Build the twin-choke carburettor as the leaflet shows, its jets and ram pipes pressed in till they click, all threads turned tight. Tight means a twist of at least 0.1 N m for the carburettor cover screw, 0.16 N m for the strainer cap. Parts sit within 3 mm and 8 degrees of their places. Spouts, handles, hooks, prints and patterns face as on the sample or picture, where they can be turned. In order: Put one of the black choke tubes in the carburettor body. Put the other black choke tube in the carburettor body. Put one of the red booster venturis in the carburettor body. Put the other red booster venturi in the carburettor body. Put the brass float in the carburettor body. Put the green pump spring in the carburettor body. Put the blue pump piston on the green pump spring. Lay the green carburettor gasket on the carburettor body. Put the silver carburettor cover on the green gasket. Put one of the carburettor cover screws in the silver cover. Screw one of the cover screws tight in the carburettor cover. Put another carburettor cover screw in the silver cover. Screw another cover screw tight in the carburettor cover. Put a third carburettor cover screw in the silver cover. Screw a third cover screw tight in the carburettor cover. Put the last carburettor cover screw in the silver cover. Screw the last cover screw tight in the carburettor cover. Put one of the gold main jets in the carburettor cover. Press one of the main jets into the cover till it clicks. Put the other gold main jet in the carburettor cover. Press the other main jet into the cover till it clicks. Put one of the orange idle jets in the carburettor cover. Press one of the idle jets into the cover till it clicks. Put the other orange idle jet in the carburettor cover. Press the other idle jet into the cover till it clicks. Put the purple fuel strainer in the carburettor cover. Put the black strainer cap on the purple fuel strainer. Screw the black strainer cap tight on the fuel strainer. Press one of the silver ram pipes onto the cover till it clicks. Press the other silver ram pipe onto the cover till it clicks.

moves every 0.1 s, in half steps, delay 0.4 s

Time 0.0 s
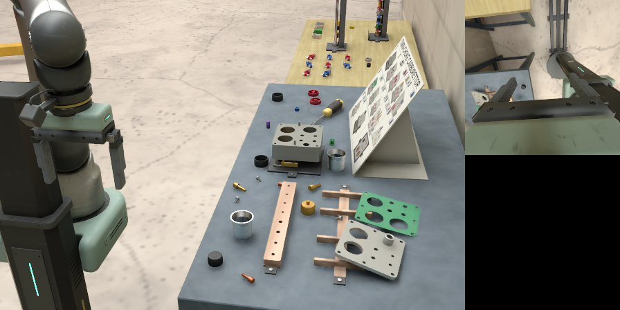C528 R438608439500600500402500521110e402546522

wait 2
R502500501 B500500499
R503500502 B500500498
R504500501500498500500 B500500497
R504500501 B501500496
R506500502500498500500 B501500494
R508500503500496500500 B501500493
R511500502 B501500493
R509500504500498500500 B501500492
R511500505500496500500 B501500491
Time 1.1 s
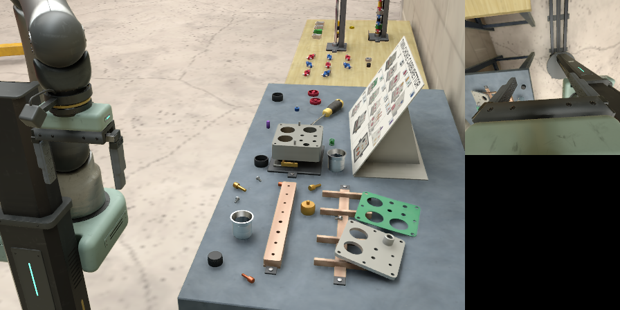C528 R438608438500600500402500521110e402546522

R512500503500496500500 B501500490
R514500505500496500500 B501500489
R514500505500494500500 B502500488
R515500506500494500500 B502500487
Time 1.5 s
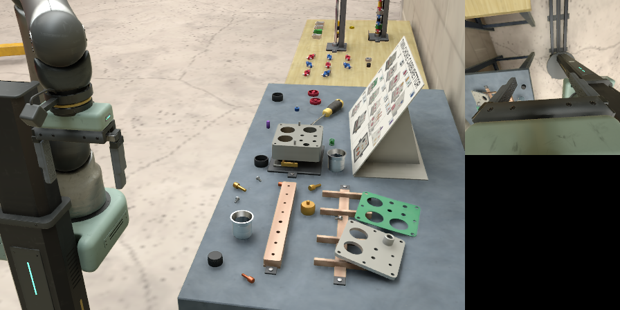C528 R438608439500600500402500521110e403546522

R517500507500494500500 B502500486
R518500505500494500500 B502500485
R518500505500494500500 B502500484
R520500506500494500500 B502501484
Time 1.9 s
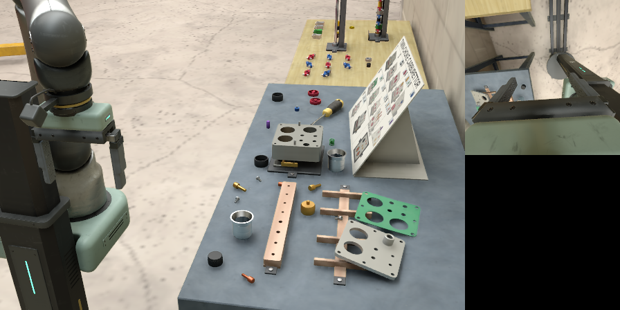C528 R438608439500600500402500520110e403546522

R520500506500494500500 B502501483
R522500507500492500500 B502500482
R524500507500492500500 B502500481
R522500507500492500500 B502500481
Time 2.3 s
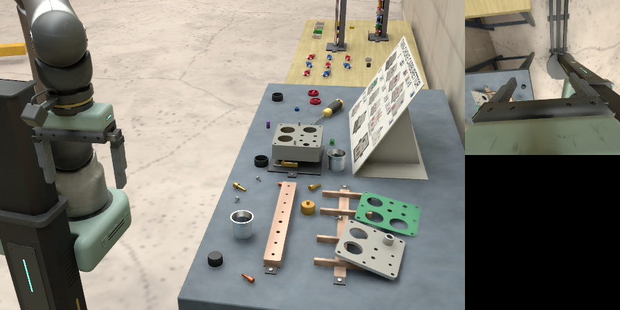C528 R438608439500600500402500520110e404546522

R523500509500492500500 B503500480
R528500509500492500500 B503501479
R526500508500492500500 B503501479
R524500507500492500500 B503500479
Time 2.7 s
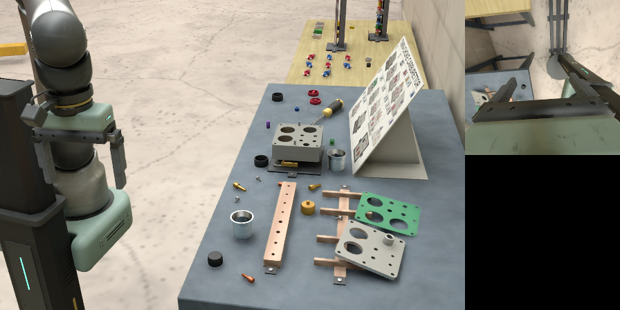C528 R438608438500600500402500520110e404546523

R529500507500490500500 B503501478
R527500511500490500500 B503501477
R528500509500492500500 B503500477
R532500510500492500500 B503501477
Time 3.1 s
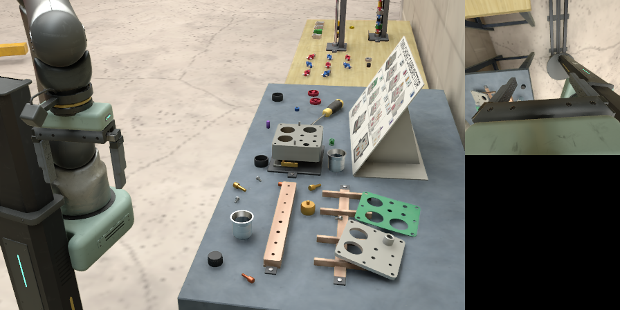C528 R438608439500600500402500520110e405547523

R528500509500490500500 B503501476
R529500510500490500500 B503501476
R533502508500490500500 B503501476
R529500510501490498500 B503501476
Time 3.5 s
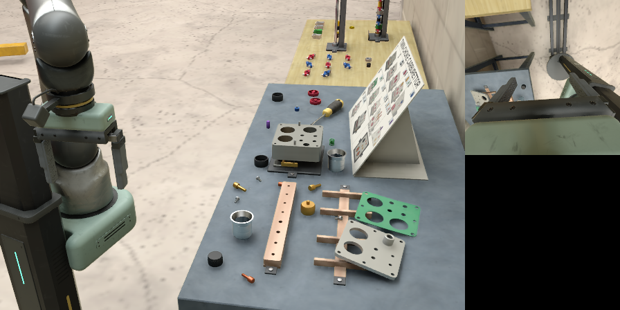C528 R438608439500600500402500520110e406547523

R532500510500490500500 B503502475
R529500507500490500500 B503501475
R532500510500490500500 B503501476
R535500509500490500500 B503502476
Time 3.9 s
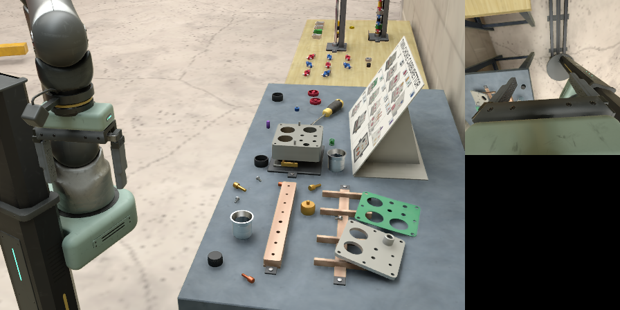C528 R438608439500600500402500520110e407547523

R529498510498490499500 B503501475
R532500510500490500500 B503501475
R532502510500490500500 B503502475
R530500509500490500500 B503502476
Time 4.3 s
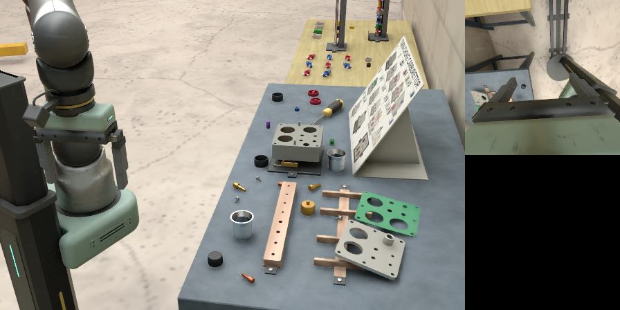C528 R438609439500600500402500520110e407547524

R532498510500490500500 B503502476
R532500507500492500500 B502502476
R530500509500492500500 B502501476
R532500510501490498500 B503501477
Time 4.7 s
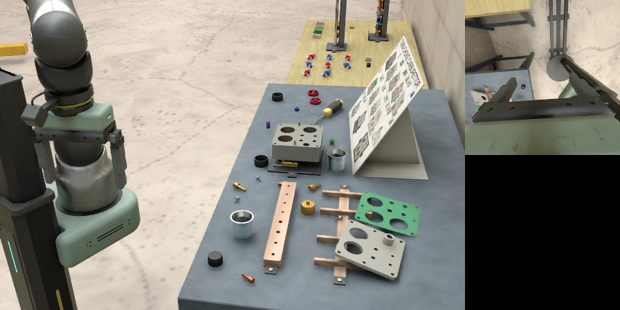C528 R438608439500600500402500520110e408547524

R532500510501490498500 B503502477
R528500509500490500500 B502502478
R529502507500492500500 B502502478
R529500507500492500500 B502502478
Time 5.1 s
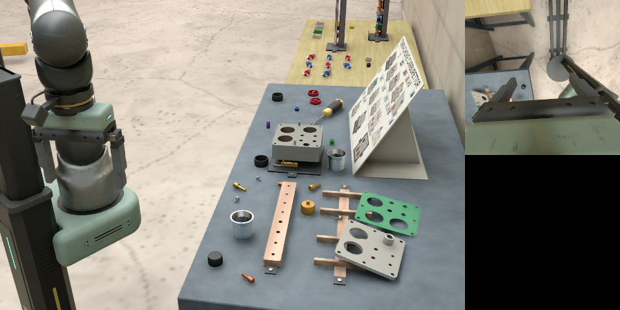C528 R438608439500600500402500520110e408547524

R528498509500492500500 B502502479
R527500506500492500500 B502501480
R527502506500492500500 B502501480
R527500506500492500500 B502502481
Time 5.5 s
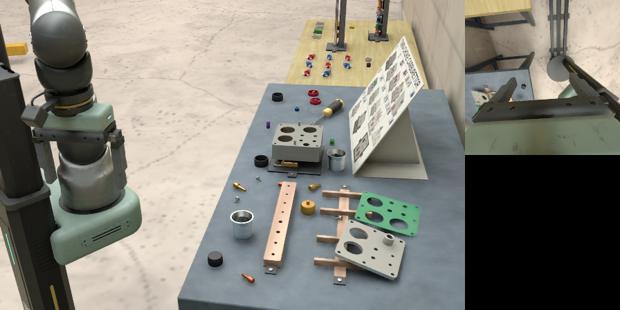C528 R438608439500600500402500520110e409547524

R524500507500492500500 B502502482
R524500507500492500500 B502502482
R523500506500494500500 B502501483
R523500506500494500500 B502501484
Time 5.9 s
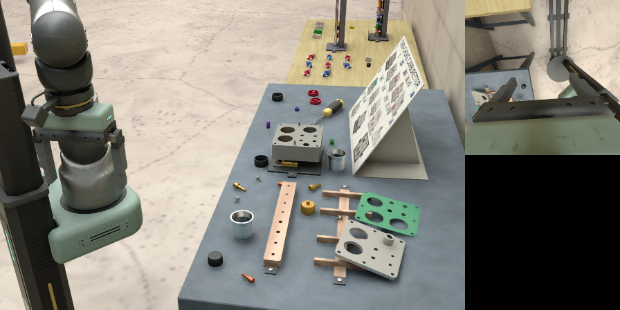C528 R438608439500600500402500520110e409547524

R523500506500494500500 B501502485
R518500505500494500500 B501502485
R518500505498494499500 B501501486
R519500503500494500500e496500499 B501501487
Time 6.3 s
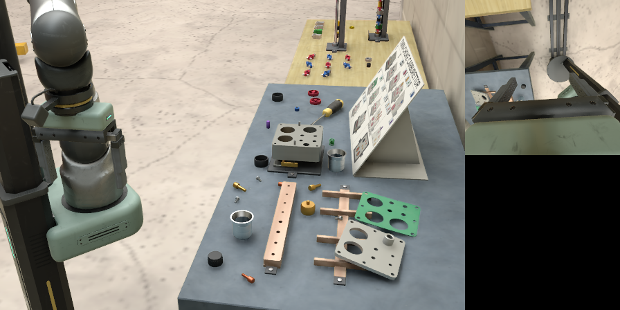C528 R438608439500600500402500520110e409548524

R515498506500496500500 B501501488
R514500505500496500500 B501501489
R517500504500496500500 B501501490
R512500503500496500500 B501501491
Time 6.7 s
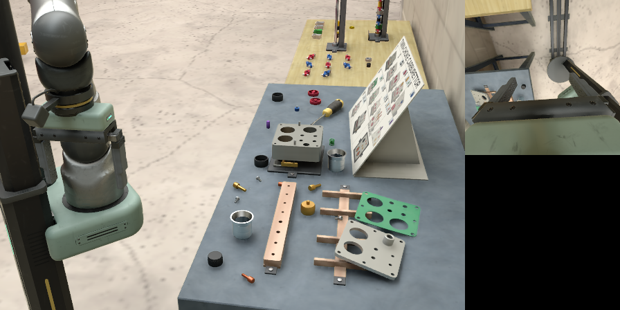C528 R438608439500600500402500520110e409548525

R511500502 B500501492
R511500502500498500500 B500500493
R509500501500498500500 B501500494
R509500501500498500500 B501501495
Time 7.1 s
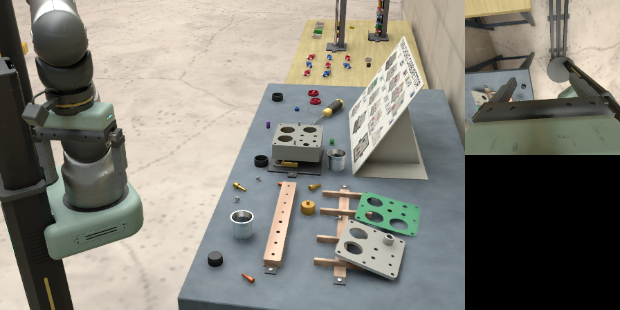C528 R438608439500600500402500520110e409548524

R503500502500498500500 B500501496
B500500497
R502500501 B500500498
hold
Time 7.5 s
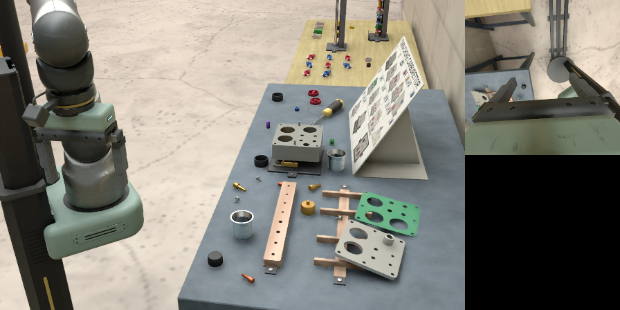C528 R438608439500600500402500520110e409548524

hold
hold
R505504513500500500460
R515510532500498500460
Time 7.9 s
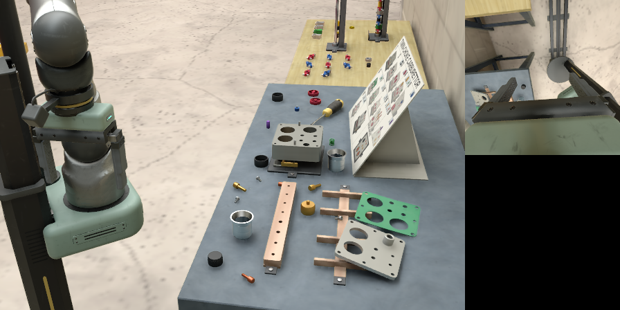C528 R438608439500600500402500520110e409548524

R527516552500496500460
R532522570500494500460
R539526585500494500460
R545528591500494500462
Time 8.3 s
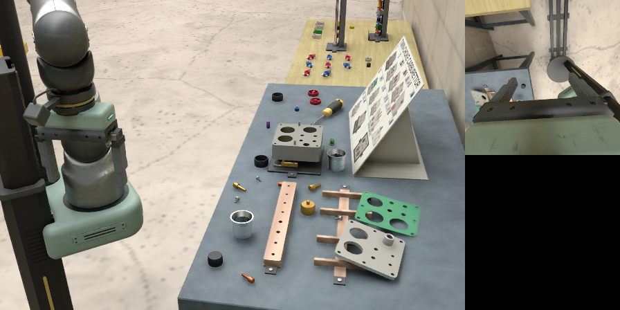C528 R439609441500600500402500520092e409547526

R546528592500494500500
R545528594500494500500
R544528592500494500500
R545528591501494498500
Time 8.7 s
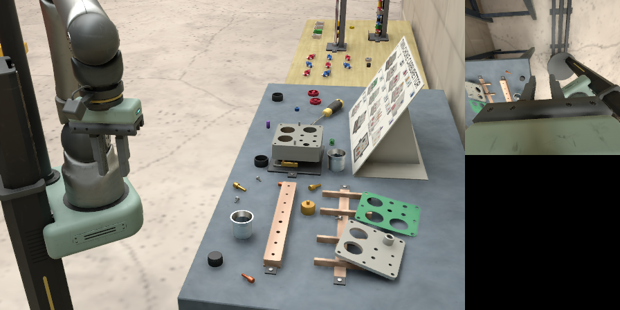C528 R446613455500600500401500517027e410545537

R545528591503494499500e501504552
R546528592502494501500
R546528592500494500500
R544528592500492500500
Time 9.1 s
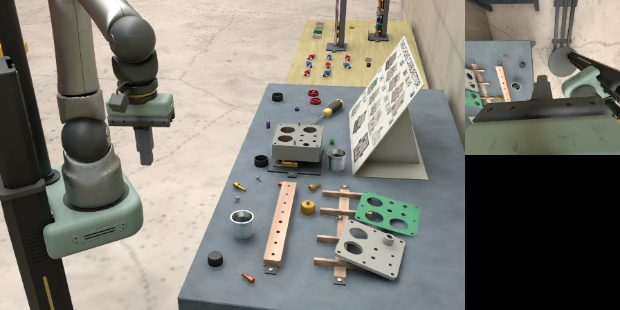C528 R457621478500600499401500511000e410545552

R544528592501494498500e494506534
R545528591501494498500e495506528
R545528591500494500500e497504519
R546530592500494500500e498502511
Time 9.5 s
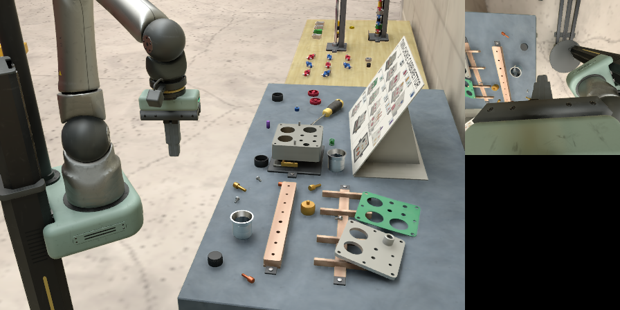C528 R468627498500600499400500507000e410546563

R546530592501494498500e499500502
R544528592503494499500e502500494
R545528591501492498500e508498484
R546528592500492500500e515494471
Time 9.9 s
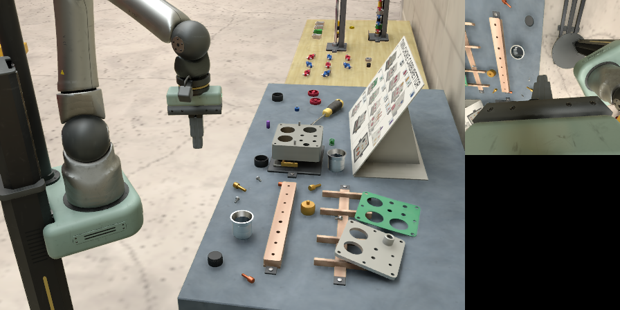C528 R478633518499600499400499502000e409547569

R544528588500494500500e524492454
R541528581500496500500
R533522569503496499500e539494372
R529514553504496498500e545504359
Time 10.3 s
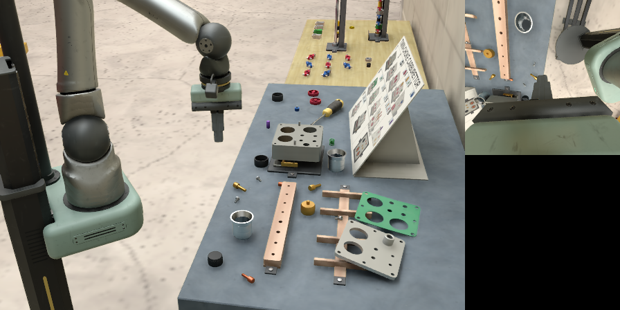C528 R488640538500600499400500496000e409547568

R526512547501496498500e554514389
R523516547e559518424
R529518556500496500500e569522448
R537522571501494498500e585528468
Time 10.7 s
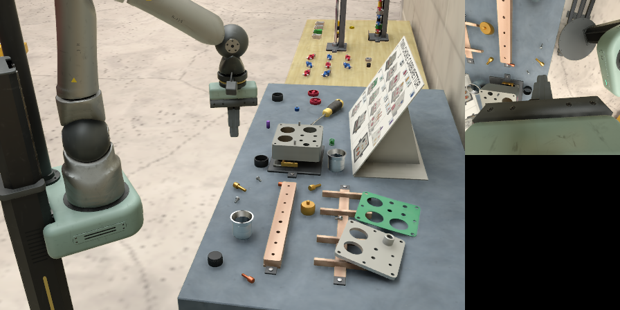C528 R497645555499600500400499493000e416545549

R540526580500494500500
R537526581500496500500
R532522567501496498500
R523514547501496498500
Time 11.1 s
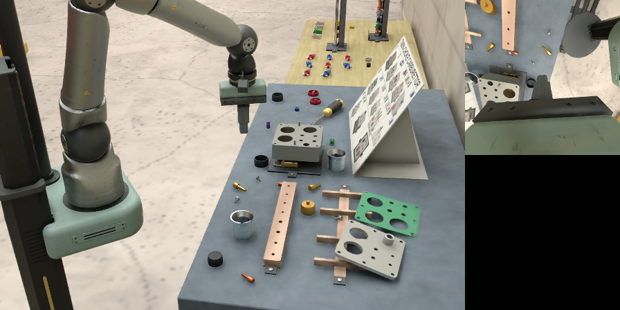C528 R503649567500600500401500490000e429549530

R514506526
R505504511
hold
hold
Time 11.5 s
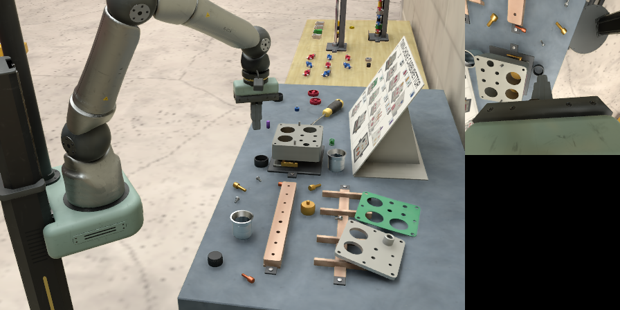C528 R511654583500600500401500486000e448556529

hold
R499506502500506500500
R501514503500512500500
R502524504500520500500
R502532504500528500500
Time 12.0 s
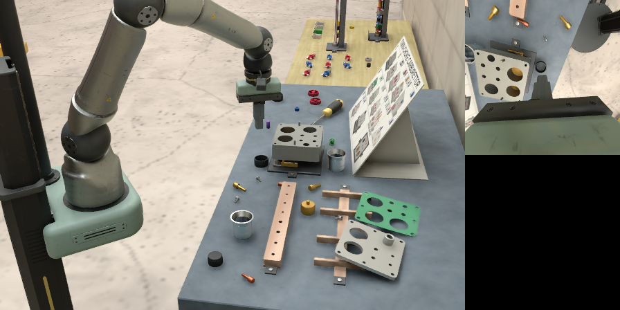C528 R512655585500600500401500486000e451557530

R503536507500530500500
R503538507500530500500
R503538507500530500500
R503536507500530500500
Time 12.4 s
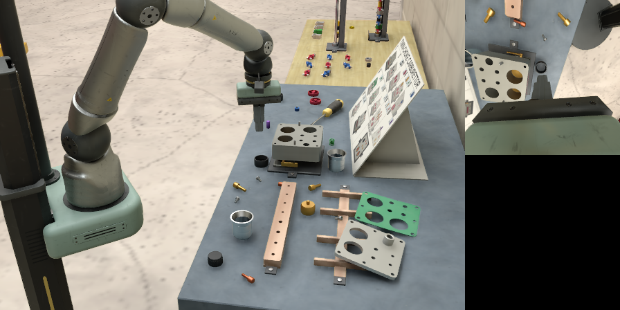C528 R512658585500600500400500495000e452558531

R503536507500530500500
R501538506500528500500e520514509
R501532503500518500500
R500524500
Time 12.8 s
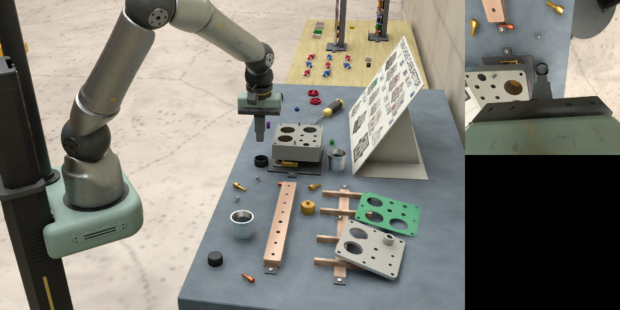C528 R513666587500600500402500518000e456560534

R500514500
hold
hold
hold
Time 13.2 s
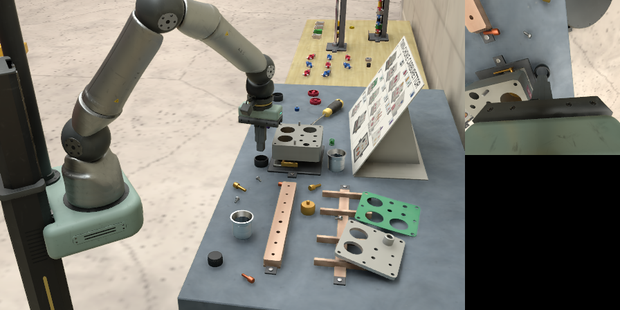C528 R513674588500600500407500537000e461563537

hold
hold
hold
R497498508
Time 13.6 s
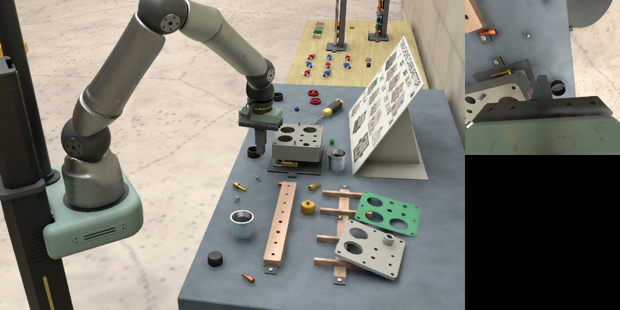C528 R513676588500600500407500537000e462563537

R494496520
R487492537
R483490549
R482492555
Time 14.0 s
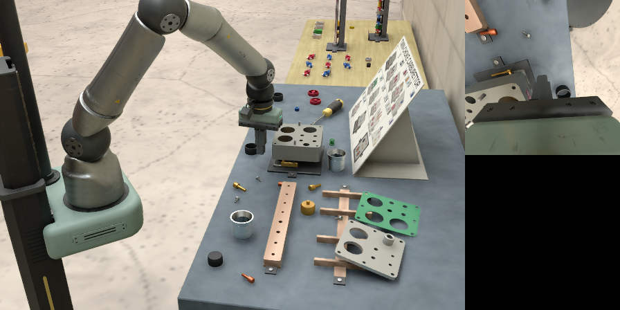C528 R513676588500600500407500537000e462563537

R483496549
R489506531
R497514512
R502512501
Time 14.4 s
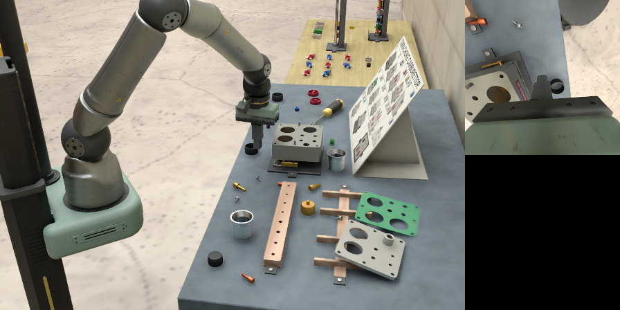C528 R511674595500600500407500537000e462563541

hold
hold
R497506508
R493512517
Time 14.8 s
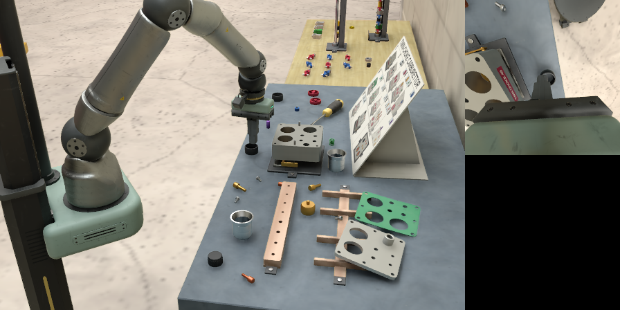C528 R509675603500600500407500537000e463564545

R493514522
R493512517
R495512511
R499510504
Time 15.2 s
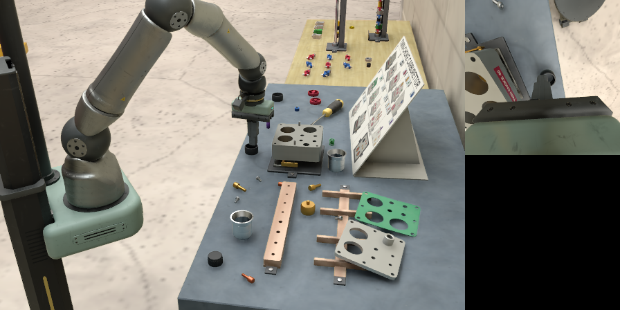C528 R508677604500600500407500537000e464564545

R502510501
R500508500
R498508499e507504497
R500506500500500500516e505504496
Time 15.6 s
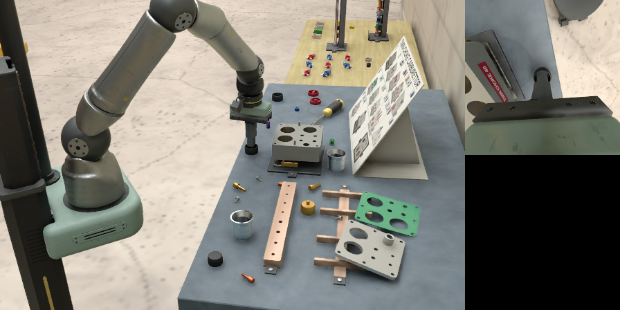C528 R507679607500600500407500537000e466565548

R500504500e503502499
R500504500e502500501
Re502500501
hold
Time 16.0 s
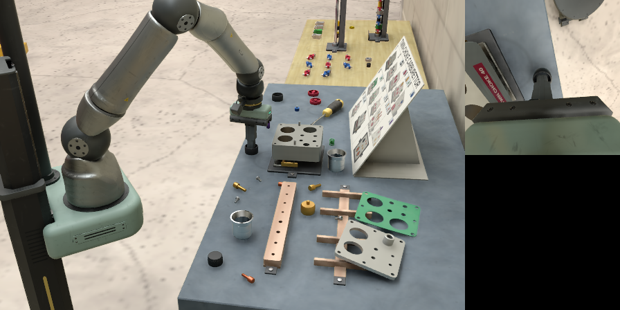C528 R507681607500600500407500537001e467566548

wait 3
R500502500
R500490500
R500474500
R500448500
R504428498
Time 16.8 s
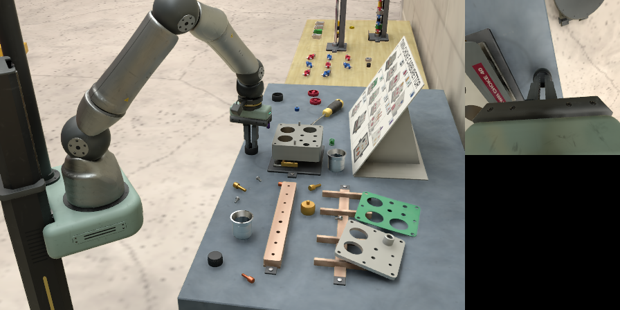C528 R507681607500600500407500537009e467567548

R522420496e472482484
R545426494e491494484
R569450487500500500500e518512488
R586474484e537528491
